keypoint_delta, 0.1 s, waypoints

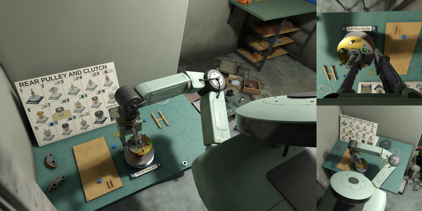R -63 714 488, 0 100 0, -90 0 -43, 29. Base. Camera 1699, 5 71 71, 100 -7 0

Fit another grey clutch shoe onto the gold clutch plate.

R499477501501501497501500498 B500500500
